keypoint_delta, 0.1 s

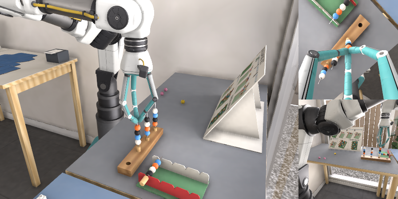R -35 342 601, 0 100 0, -97 0 25, 0, tips 0 -4 199, 6 4 199, -6 4 200. Base. Camera 1283, 0 43 91, 100 0 0

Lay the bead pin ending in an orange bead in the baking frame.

R501494500504501498495501501t500502499i496498498m504498499 B500500500
